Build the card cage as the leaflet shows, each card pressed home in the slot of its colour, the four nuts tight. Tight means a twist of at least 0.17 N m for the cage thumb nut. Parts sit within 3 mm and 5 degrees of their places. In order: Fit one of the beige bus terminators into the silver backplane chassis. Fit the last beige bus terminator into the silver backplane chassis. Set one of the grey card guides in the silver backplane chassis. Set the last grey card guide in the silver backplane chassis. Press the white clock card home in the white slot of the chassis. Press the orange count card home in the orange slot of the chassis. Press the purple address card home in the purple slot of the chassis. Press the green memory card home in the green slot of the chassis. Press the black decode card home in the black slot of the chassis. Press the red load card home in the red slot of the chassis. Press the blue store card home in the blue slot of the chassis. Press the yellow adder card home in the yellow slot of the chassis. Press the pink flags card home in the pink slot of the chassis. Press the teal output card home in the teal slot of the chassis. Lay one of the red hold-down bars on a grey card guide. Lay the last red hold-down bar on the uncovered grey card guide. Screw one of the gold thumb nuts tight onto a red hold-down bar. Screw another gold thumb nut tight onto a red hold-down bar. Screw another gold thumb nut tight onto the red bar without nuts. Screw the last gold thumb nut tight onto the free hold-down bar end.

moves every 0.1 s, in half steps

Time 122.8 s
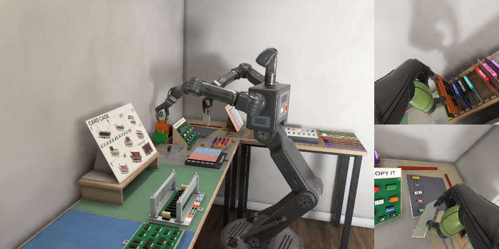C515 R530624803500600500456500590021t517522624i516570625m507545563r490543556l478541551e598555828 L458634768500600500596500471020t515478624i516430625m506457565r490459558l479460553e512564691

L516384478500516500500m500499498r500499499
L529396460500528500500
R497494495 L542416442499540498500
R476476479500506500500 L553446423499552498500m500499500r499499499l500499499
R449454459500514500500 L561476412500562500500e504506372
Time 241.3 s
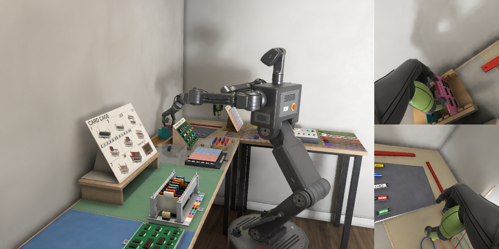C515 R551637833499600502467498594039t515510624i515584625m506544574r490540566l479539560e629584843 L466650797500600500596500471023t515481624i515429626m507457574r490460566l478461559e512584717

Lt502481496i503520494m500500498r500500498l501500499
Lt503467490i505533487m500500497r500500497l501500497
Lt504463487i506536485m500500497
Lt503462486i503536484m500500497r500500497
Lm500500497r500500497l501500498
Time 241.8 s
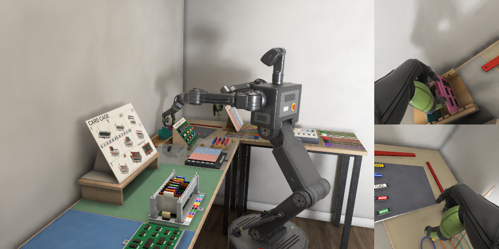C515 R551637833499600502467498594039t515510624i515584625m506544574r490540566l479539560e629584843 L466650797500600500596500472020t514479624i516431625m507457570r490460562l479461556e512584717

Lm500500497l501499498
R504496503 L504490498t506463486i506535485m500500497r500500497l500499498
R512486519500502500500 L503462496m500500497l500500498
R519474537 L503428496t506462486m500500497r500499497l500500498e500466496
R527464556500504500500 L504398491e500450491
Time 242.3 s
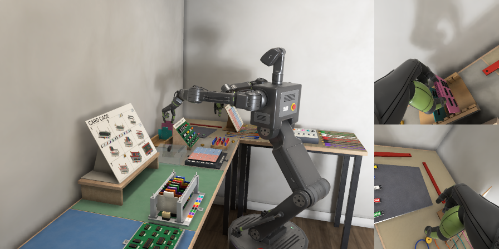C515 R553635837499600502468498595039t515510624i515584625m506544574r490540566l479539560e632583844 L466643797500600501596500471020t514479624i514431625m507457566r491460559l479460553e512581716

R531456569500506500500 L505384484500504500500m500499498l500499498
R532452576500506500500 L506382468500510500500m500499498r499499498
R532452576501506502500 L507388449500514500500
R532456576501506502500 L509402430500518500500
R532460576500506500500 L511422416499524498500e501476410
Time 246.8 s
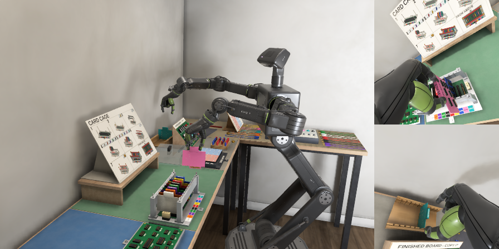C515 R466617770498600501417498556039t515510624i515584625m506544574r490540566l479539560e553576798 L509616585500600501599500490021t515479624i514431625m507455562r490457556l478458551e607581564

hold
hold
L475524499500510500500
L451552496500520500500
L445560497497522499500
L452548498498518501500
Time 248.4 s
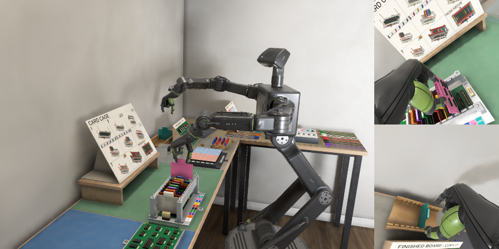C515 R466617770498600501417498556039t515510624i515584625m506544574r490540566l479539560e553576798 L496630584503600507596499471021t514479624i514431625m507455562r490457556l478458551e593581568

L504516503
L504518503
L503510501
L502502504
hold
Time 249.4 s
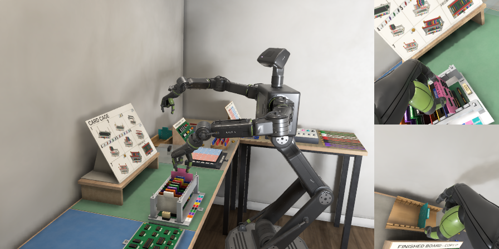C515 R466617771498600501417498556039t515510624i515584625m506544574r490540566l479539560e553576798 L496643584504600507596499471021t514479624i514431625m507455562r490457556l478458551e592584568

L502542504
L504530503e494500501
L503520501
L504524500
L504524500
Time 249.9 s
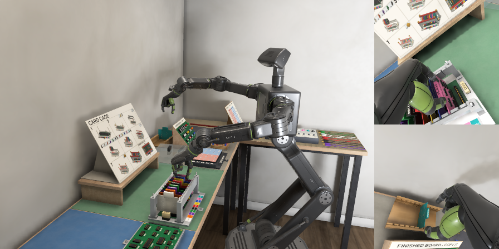C515 R467617771498600500417498556039t515510624i515584625m506544574r490540566l479539560e553576798 L496649584502600507596500471021t514479624i515431625m507455562r490457556l478458551e591585568

L504524500499502498500t504463487
hold
hold
R497508504500496500500 L504508500t503471492i505527490
R495518507500494500500 L504496500t501490498i502510498
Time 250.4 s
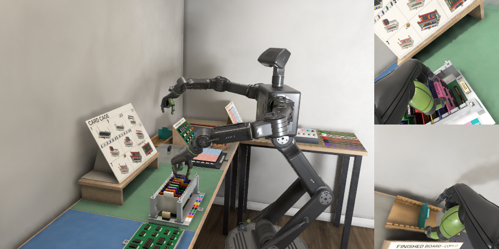C515 R466619772498600500416498554039t515510624i515584625m506544574r490540566l479539560e553577799 L496649584503600507595499470022t515480624i515431625m507455562r490457556l478458551e591585568

R495526512500492500500 L504494500t500501500i500499500
R499528516500488500500 L505490502t500503500i499497500
R499534521500486500500 L505464502t499504500i499495500
R498538521499486498500 L505438493500494500500t500511500i500486500m500501505r500502504l501502502
R496540522499484498500 L510440463500476500500t500509500i500487500m500502507r500501503l500501503
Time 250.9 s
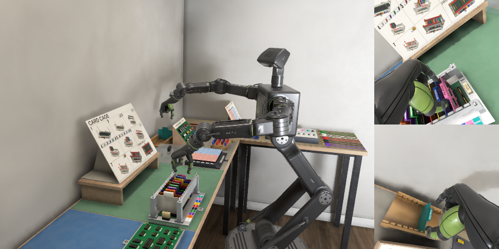C515 R464628776500600501410500544039t515510624i515584625m506544574r490540566l479539560e555581802 L497640582503600507597499474035t515488624i514421625m507455565r490458558l478459552e592583568

R494542523500484500500 L516460431500456500500t500505500i500492500m500501508r500502507l501502506
R495542521500486500500 L518482409501444502500m499501507r500501504
R496536518498486501500 L520498400500438500500l500501502
R496532518498488501500 L520506400500438500500m500500503r500500502l500500502
R497526515500490500500 L519504407498440501500t500499500r500500502
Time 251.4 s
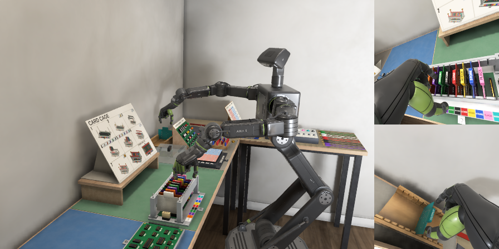C515 R462639781500600500405500532039t515510624i515584625m506544574r490540566l479539560e556586804 L501638557499600508596499527039t515491624i514416625m506457573r490459563l478461557e601583565

R497522513500492500500 L517502424498450501500
R498516510500494500500 L512500444498464501500r500500502l500500502
L508498471500480500500
L503498494
Lr500501501l501500500
hold
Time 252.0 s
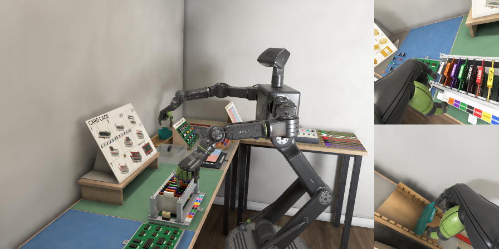C515 R462642782500600501404500528039t515510624i515584625m506544574r490540566l479539560e557588804 L503639546497600507587499549039t515490624i514416625m507456574r490460566l479461560e602583565

R502500504t500504500i500495500
R499502507
R497508511498502501500t500504500i500495500
R496516509t500504500i500495500
R497524508i500495500
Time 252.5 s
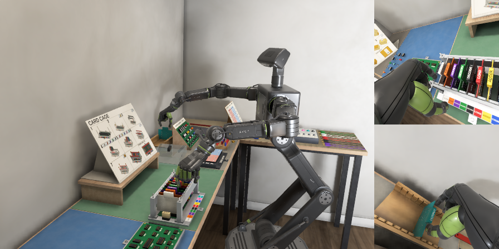C515 R460645784500600500404500529030t515515624i515577626m506544574r490540566l479539560e556589804 L503639546497600507587499549038t515490624i514416625m507456574r490460566l479461559e602583565

R500524504t500504500i500495500
R502520504t500504500i500494500
R501510502t500504500i500494500 L503496501
R503502501t500504500i500494500
Rt500501500i500498500
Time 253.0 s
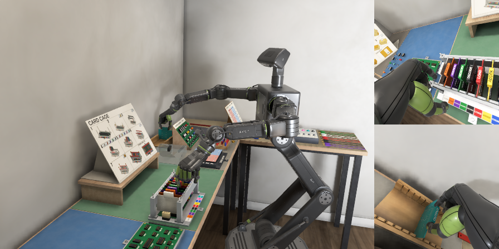C515 R460648784500600500404500529023t515519625i515571626m506544574r490540566l479539560e556591803 L503639546497600507587499549038t515490624i514416625m507456574r490460566l479461559e602583565

Rt501515497i502485496m500500499r500500498l500501498
Rt502529492i504472490m500500497r500500497l501500497
Rt504538486i506463484
Ri506465485m500500497r500500497l501501497
Rt504538486i507463484m500500497r500500497l501501497
R502498504m500500497
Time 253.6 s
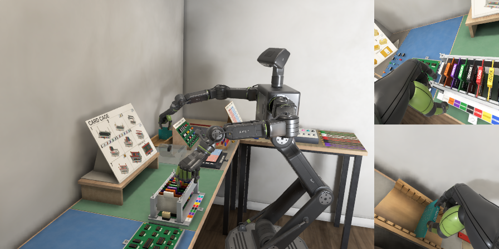C515 R460648784500600500404500529020t515521624i514569625m506544570r490540562l479540556e556591803 L503639546497600507587499549038t515490624i514416625m507456574r490460566l479461559e602583565

Ri507463484m500500497r500500497l500500498
hold
Rm500500497r500501497l500500498 Lt500502501i500497501
Lt500509501i500490501
Lt500517500i500483499
Rm500501497r499501498l500501499 Lt501519499i501482498
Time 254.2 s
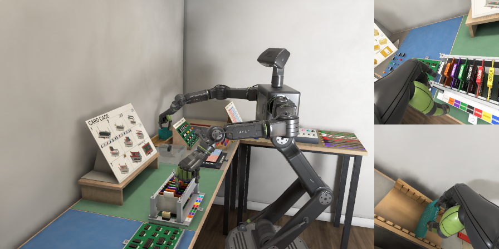C515 R460648784500600500404500529020t515521624i515569625m506544565r490541558l479540553e556591803 L503639546497600507587499549052t515498625i514407626m507456574r490460566l479461559e602583565

Lt501514498
hold
Rr500501499l500501499
hold
R503492501 L503496505t500495501i500510502
R503464501 L515490519t500489501i500517499
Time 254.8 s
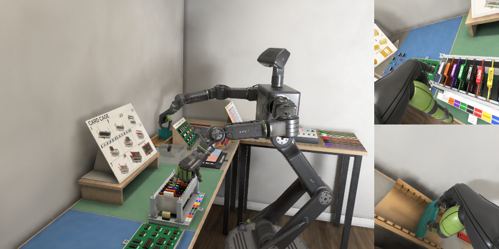C515 R460648784500600500404500529021t515521624i515569625m507545563r490542556l478542551e556591803 L503639546497600507587499548070t516511623i515396624m507456574r490460566l479461559e602583565

R503428501 L527482535t500485500i500516497
R507396496 L537476550t500487497i500512490
R512380492500498500500 L546474562t500489491i501512484
R518376486500496500500 L549472569t500487484i501511487
R523380479500496500500 L547472570t500490486i501510492
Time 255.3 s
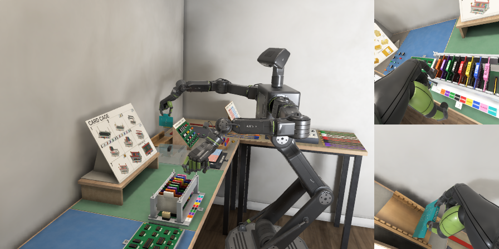C515 R462621782499600500404499528021t515521624i515569625m507545563r490542556l478542551e557580805 L513633560497600507587499549035t516490616i516423610m507456574r490460566l479461559e613584564

R541400461499492498500 L547472570t501489490i500503498
R559420440499490498500 L547472570t500494497
R572436427500488500500 L548472567i501505498m500500499r500500499l500500499
R576446425500486500500 L545474560t500499500i501503500m500500501r500499500l500501500e521510501
R564458436499488498500e508476503 L535480550t500497499i500503500r500499500e513510503
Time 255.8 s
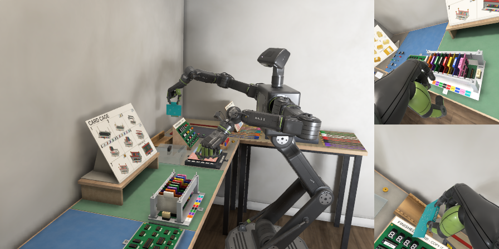C515 R476601767499600500402499520021t515521624i515569625m507545563r490542556l478542551e561571808 L524627577497600507587500549022t516480607i517428607m507456573r490460566l479461559e622585564

R548470453499492498500 L524484537t500496498i500504499m499500500l501500500
R525482474 L512490519500500500500t501488496i502512495m500500497r500500497l500499498
L505500506t500499500i500502500m500500499r500501500l500499500
R503498501500498500500 Li499496502m500500501l500500501
hold
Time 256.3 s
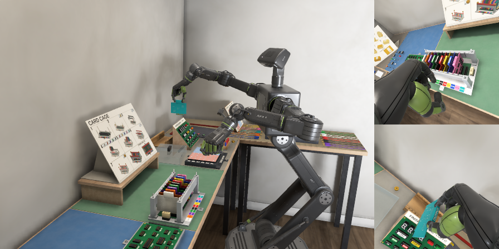C515 R484596759500600500401500515021t515521624i515569625m507545563r490542556l478542551e562568807 L529625583497600507587499549011t517473605i518436605m506457573r490460565l479461559e623586564

Lt500503501
hold
hold
R501498502t503537486r500501500 B500500498
B501499494
B502498488
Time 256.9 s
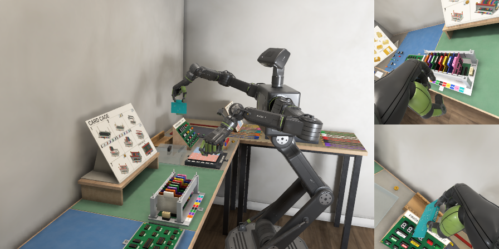C515 R485596760500600500401500515021t515521624i515569625m507545563r490543556l478542551e563568808 L528625583497600507588499548019t516477606i517430608m506457574r490460566l479461560e622586564

B503497481
B503496473
B504494467
B505493461
B506493456
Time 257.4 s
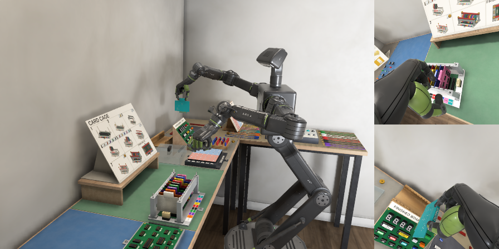C515 R490596777500600500403500525021t515521624i515569625m507545563r490543556l478542551e573569817 L514625598498600507592499538019t516477606i517430608m506457574r490460566l479461560e606586568

B507492450
B507491445
B507490440
B508490435
B509489431
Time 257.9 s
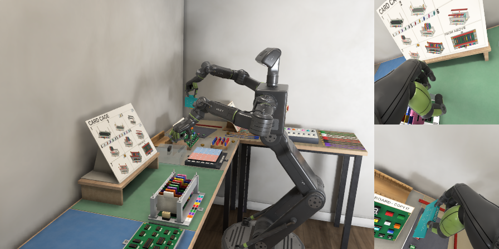C515 R507596810500600500411500546021t515521624i515569625m507545563r490543556l478542551e596569831 L491625630500600507598499517019t516477606i517430608m506457574r490460566l479461560e574586581

B509488427
B510487425
B510487422
B510487419
B510486417
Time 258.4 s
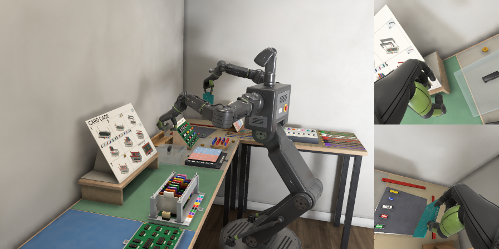C515 R539596848500600500428500569021t515521624i515569625m507545563r490543556l478542551e631569842 L472625679502600507599499488019t516477606i517430608m506457574r490460566l479461560e538586608

B510486417
B510486416
B511486416
B511486417
B510487418
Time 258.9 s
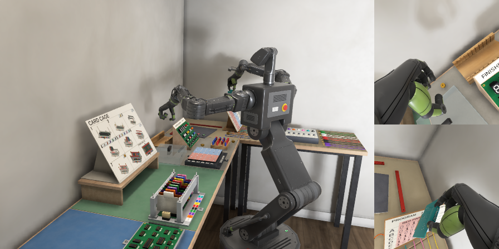C515 R586596876500600500454500589021t515521624i515569625m507545563r490543556l478542551e671569842 L469625737504600506590499457019t516477606i517430608m506457574r490460566l479461560e509586649

B510487419
B510487421
B509487424
B509488428
B509489431
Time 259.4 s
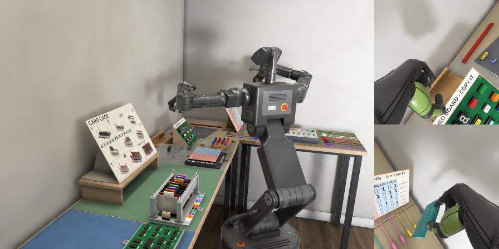C515 R635596888500600500482500598021t515521624i515569625m507545563r490543556l478542551e707569830 L483625789505600505574499433019t516477606i517430608m506457574r490460566l479461560e495586693

B508489435
B508490439
B507491444
B506492449
B506493455
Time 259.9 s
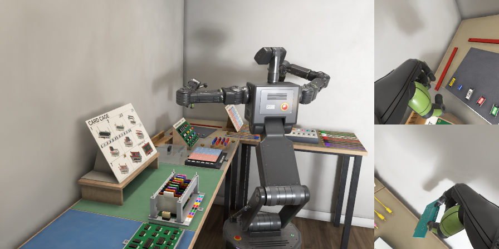C515 R674596887500600500504500600021t515521624i515569625m507545563r490543556l478542551e730569814 L503625825506600503557499418019t516477606i517430608m506457574r490460566l479461560e494586728

B505494461
B504495468
B504496474
B503497480
B502497486
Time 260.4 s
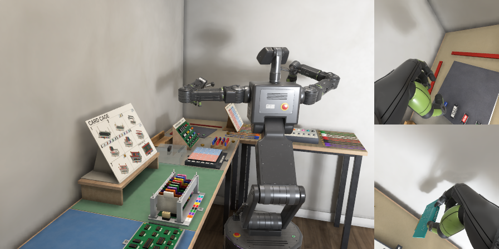C515 R694596883500600500516500599021t515521624i515569625m507545563r490543556l478542551e741569804 L517625841507600503547499412019t516477606i517430608m506457574r490460566l479461560e496586747

B501498493
hold
hold
hold
hold
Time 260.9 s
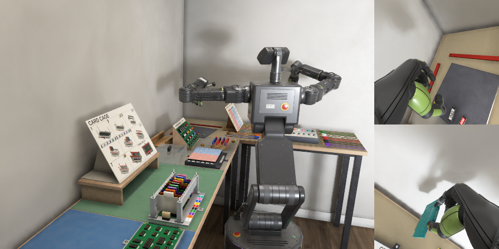C515 R696596882500600500517500599021t515521624i515569625m507545563r490543556l478542551e742569803 L518625843507600503546499411019t516477606i517430608m506457574r490460566l479461560e497586749

hold
hold
L482518505500488500500
L460540514499476503500
L441560521499466503500
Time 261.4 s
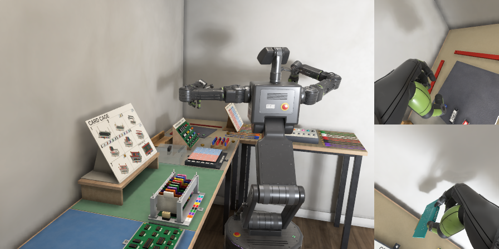C515 R696596882500600500517500599021t515521624i515569625m507545563r490543556l478542551e742569803 L513631845506600503556499417019t516477606i517430608m506457574r490460566l479461560e497586750

L431570527499460503500
L427574529497456504500
L429574528497456504500
L429574528500456504500
L429574528500458504500
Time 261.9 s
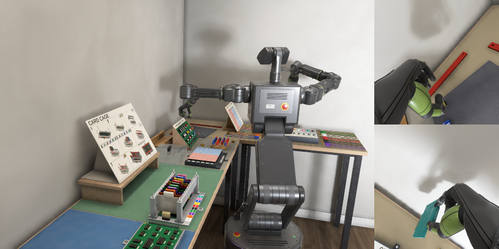C515 R696596882500600500517500599021t515521624i515569625m507545563r490543556l478542551e742569803 L492652853502600502585499447019t516477606i517430608m506457574r490460566l479461560e497585763

L431576527497460504500
L436576524497462504500
L449562519499468503500e521510566
L464544514500476500500
L484518508501488502500
